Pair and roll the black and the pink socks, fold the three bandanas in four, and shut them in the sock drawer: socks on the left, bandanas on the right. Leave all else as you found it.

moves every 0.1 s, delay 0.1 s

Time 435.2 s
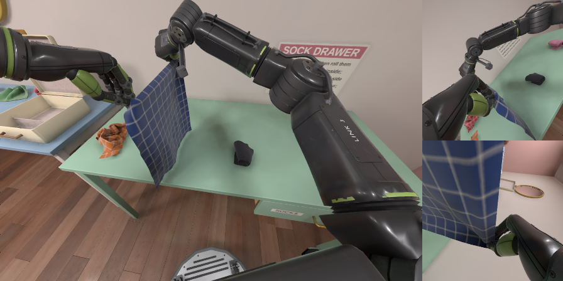C545 R469536402513556582401500515000t514542625i522549625m507549626r488547621l473549609e548529323 L457536319517595525447530421000t513450620i517443626m504445625r488451622l473449609e376529252 E488545

hold
hold
hold
hold
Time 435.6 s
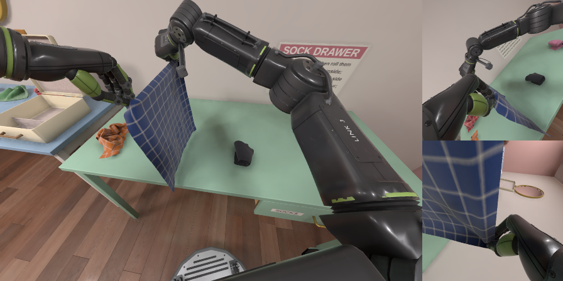C545 R469536402513556582401500515000t514542625i522549625m507549626r488547621l473549609e549529323 L456536319517595525448531421000t513450620i517443626m504445625r488451622l473449609e376529252 E488545

hold
hold
hold
hold
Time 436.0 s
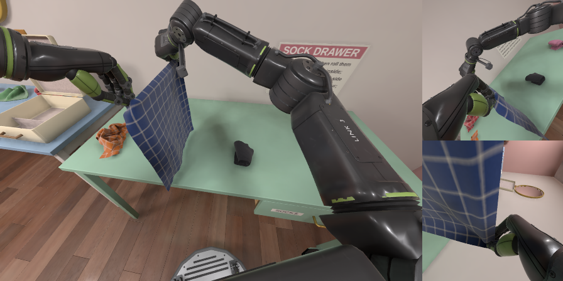C545 R469536402513556582401500515000t514542625i522549625m507549626r488547621l473549609e549529323 L456536319517595525447530421000t513450620i517443626m504445625r488451622l473449609e376529252 E488545

hold
hold
hold
hold
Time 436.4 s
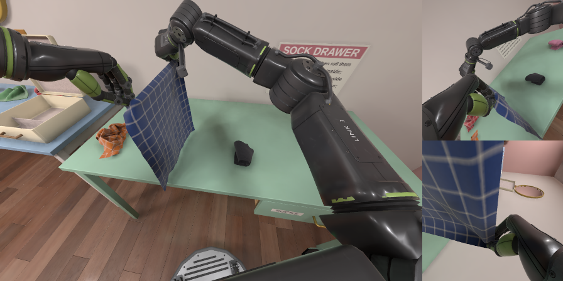C545 R469536402513556582401500515000t514542625i522549625m507549626r488547621l473549609e549529323 L456536319517595525447530421000t513450620i517443626m504445625r488451622l473449609e376529252 E488545

hold
hold
hold
hold
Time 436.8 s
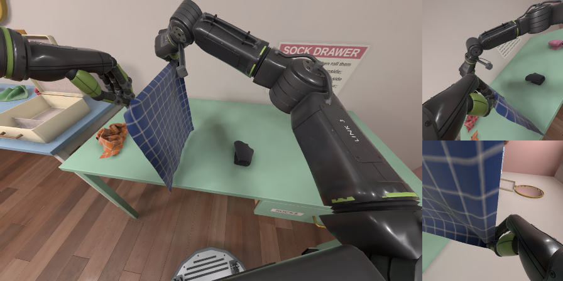C545 R469536402513556582401500515000t514542625i522549625m507549626r488547621l473549609e549529323 L456536319517595525447530421000t513450620i517443626m504445625r488451622l473449609e376529252 E488545

hold
R502500500
hold
hold
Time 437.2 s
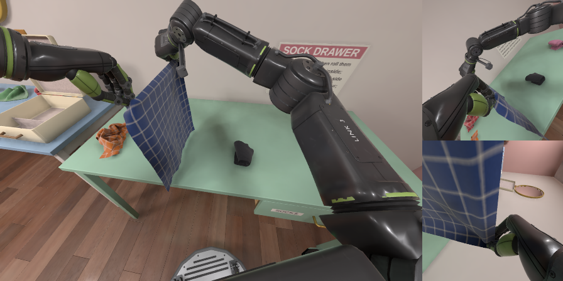C545 R469536402513556582401500515000t514542625i522549625m507549626r488547621l473549609e548529323 L456536319517595525447530421000t513450620i517443626m504445625r488451622l473449609e376529252 E488545

hold
hold
hold
hold
